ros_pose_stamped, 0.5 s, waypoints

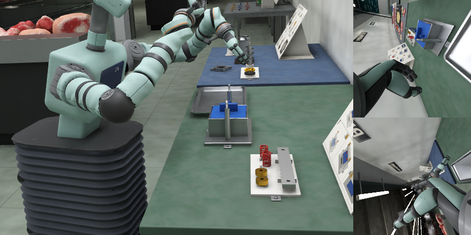R 472 -23 474, -24 54 81, 37 82 -44, 81, tips 13 -10 103, 20 89 104, 6 90 105. L 572 256 199, 58 20 -79, -34 94 0, 22, tips 13 -22 105, 20 -56 105, 6 -57 106. Base. Camera 891 -1467 558, -31 90 -31, 95 31 -6
right_pose: {position: {x: 0.4724, y: -0.0228, z: 0.4742}, orientation: {x: -0.261, y: -0.169, z: -0.150, w: 0.938}}
right_gripper: {position: 0.0806}
right_thumb: {thumb_x: 0.0127, thumb_y: -0.0104, thumb_z: 0.1033}
right_index: {index_x: 0.0198, index_y: 0.0889, index_z: 0.1043}
right_middle: {middle_x: 0.0056, middle_y: 0.0896, middle_z: 0.1053}
left_pose: {position: {x: 0.5725, y: 0.2561, z: 0.1992}, orientation: {x: -0.162, y: 0.932, z: 0.054, w: 0.321}}
left_gripper: {position: 0.0222}
left_thumb: {thumb_x: 0.0126, thumb_y: -0.0220, thumb_z: 0.1045}
left_index: {index_x: 0.0196, index_y: -0.0564, index_z: 0.1054}
left_middle: {middle_x: 0.0056, middle_y: -0.0570, middle_z: 0.1058}
base: {forward: 0.0000, left: 0.0000, turn_left: 0.000}

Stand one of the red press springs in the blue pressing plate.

right_pose: {position: {x: 0.6587, y: -0.1118, z: 0.4364}, orientation: {x: -0.070, y: 0.385, z: -0.069, w: 0.918}}
right_thumb: {thumb_x: 0.0126, thumb_y: -0.0103, thumb_z: 0.1033}
right_index: {index_x: 0.0198, index_y: 0.0890, index_z: 0.1043}
right_middle: {middle_x: 0.0050, middle_y: 0.0896, middle_z: 0.1053}
left_pose: {position: {x: 0.5725, y: 0.2559, z: 0.1995}, orientation: {x: -0.162, y: 0.932, z: 0.054, w: 0.321}}
left_thumb: {thumb_x: 0.0126, thumb_y: -0.0221, thumb_z: 0.1045}
left_index: {index_x: 0.0196, index_y: -0.0565, index_z: 0.1054}
left_middle: {middle_x: 0.0055, middle_y: -0.0571, middle_z: 0.1057}
